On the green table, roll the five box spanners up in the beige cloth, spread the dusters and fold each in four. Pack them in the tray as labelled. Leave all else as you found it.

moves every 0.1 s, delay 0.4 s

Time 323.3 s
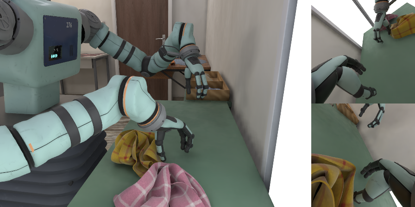C517 R508568377512599508583486554050t513508605i518571605m503570605e428538315 L527545428500600501461499592046t513490605i518431605m504431605e489534507

L499499501
L499499502
hold
hold
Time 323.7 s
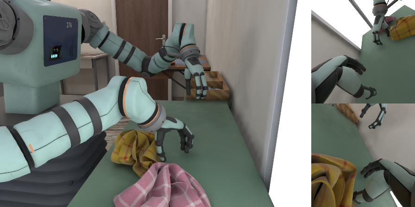C517 R508568377512599508583486554050t513508605i518571605m503570605e428538314 L527545428500600500461500592046t513490605i518431605m504431605e489534507

hold
R497496502
R496494503
R497497502
R497500501
R497502501
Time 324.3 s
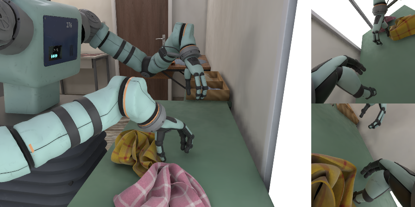C517 R508567378512599508583486554050t513508605i518571605m503570605e428538314 L527545429500600500461500592046t513490605i518431605m504431605e489534508

R498502501
hold
hold
R499499501
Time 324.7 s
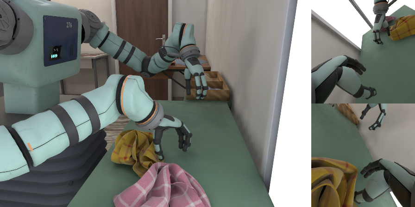C517 R507568378512599508583486554050t513508605i518571605m503570605e428538314 L527545429500600500461500592046t513490605i518431605m504431605e489534508

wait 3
R499500500
hold
R499499501499500501500
R500500501
hold
R502499501
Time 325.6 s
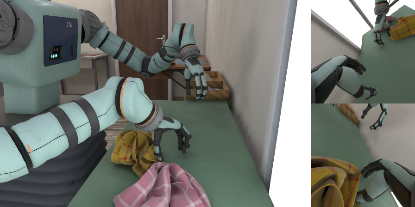C517 R507568378512599508583486554050t512508605i518571605m503570605e427538315 L527545429500600500461500592046t513490605i518431605m504431605e489534508

R506499502
R509499503
R509499503
R509498503
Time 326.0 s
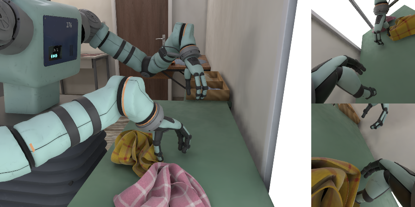C517 R508568379511599507583487554051t513508605i518571605m503570605e429538315 L527545429500600500461500592046t513490605i518431605m504431605e489534508

R509498503
R509499503
R509499503
R509498503
